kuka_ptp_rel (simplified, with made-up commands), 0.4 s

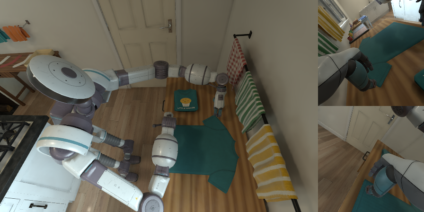R joints 87 27 -80 115 68 -60 -7, 511 156 833, -1 0 -100, -1 100 0, 36, tips 21 30 153, 30 86 155, 6 86 154. L joints 97 36 -66 57 107 -80 -76, 866 252 876, 0 -1 -100, 1 100 -1, 36, tips 21 -30 153, 30 -86 154, 6 -87 154. Torso joints 435. Base. Camera 610 -421 1886, -14 57 -81, 99 8 -12

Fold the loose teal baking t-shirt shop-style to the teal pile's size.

R: PTP_REL {A1 -1.15, A2 -0.07, A3 -0.68, A4 -0.86, A5 -1.08, A6 0.98, A7 -0.73}
L: PTP_REL {A1 -1.96, A2 -2.07, A3 -0.28, A4 -3.66, A5 -0.49, A6 1.72, A7 -3.07}
L: GRIP(36.0)
